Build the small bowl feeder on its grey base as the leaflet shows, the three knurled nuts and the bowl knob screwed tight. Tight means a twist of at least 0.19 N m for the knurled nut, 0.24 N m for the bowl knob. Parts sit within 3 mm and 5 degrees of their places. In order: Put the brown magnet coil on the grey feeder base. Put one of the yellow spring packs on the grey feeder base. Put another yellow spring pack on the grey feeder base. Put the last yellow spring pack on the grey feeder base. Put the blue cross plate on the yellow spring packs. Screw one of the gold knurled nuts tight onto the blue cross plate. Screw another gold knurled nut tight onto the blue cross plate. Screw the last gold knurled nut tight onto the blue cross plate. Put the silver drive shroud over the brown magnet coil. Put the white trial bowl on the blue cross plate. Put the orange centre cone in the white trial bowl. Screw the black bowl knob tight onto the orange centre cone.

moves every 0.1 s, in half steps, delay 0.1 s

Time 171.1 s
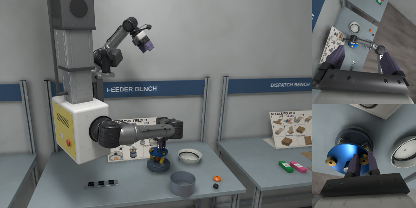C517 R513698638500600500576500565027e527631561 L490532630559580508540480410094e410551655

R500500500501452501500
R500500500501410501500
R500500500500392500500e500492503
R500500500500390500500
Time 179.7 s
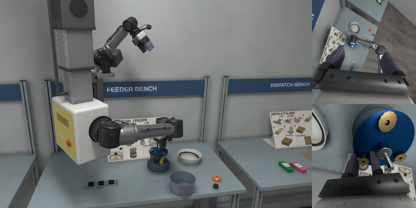C517 R513698638500600500432500426031e527630561 L490532630559580508540480410094e410551655

R500500500500388500500
R500500500500388500500e500498500
R500500500501388501500
R499500501501388501500e500498500
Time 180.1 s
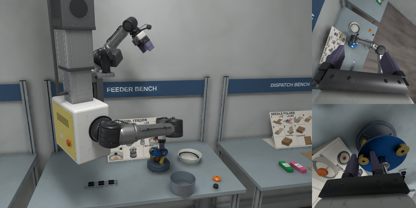C517 R513698638500600500509500400031e527629561 L490532630559580508540480410094e410550655

R500500500500390500500
R500500500501388499500e500494503
R500500500501388499500
R500500500500396500469
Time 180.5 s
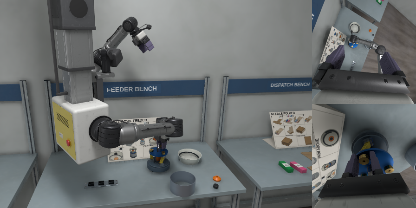C517 R513698638500600500580500440031e527628561 L490532630559580508540480410094e410551655

R500500500500436500500
R500502500500476500500
hold
hold
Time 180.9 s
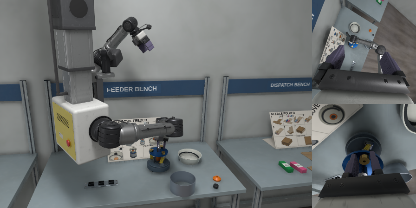C517 R513698638500600500599500486031e527629561 L490532630559580508540480410094e410551655

hold
hold
hold
R500500500500546500500e500496500
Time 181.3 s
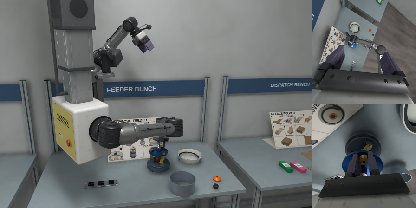C517 R513698638500600500599500486022e527629561 L490532630559580508540480410094e410551655

R500500500500594500500
R500500500500610500500
R500500500500610500500e500498500
R500500500500610500500
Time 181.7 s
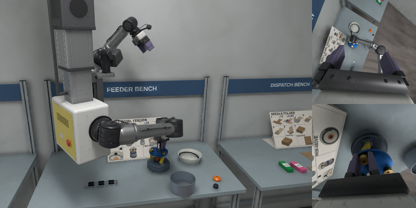C517 R513698638500600500571500429022e527629561 L490532630559580508540480410094e410550655

R500500500499610501500
R501500499499612501500e500502500
R501500499499612501500
R501500499499610501500e500498503
